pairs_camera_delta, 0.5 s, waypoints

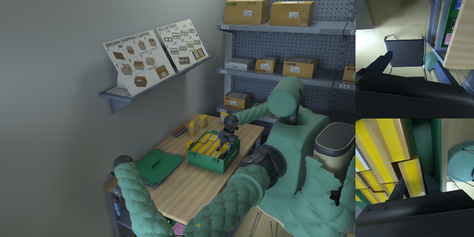R 304 198 1857, -10 85 52, 84 35 -41, 49. L -207 378 1252, 6 90 44, 69 -35 63, 110. Base. Camera 1103, -5 -90 -44

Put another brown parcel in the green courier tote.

R: position x=-11 y=-70 z=-17 rotation rx=+0.2 ry=-3.7 rz=-2.8 grip=+3 | L: position x=+0 y=+0 z=+0 rotation rx=+0.0 ry=+0.0 rz=+0.1 | base forward=+0 left=+0 turn_left=+0.0
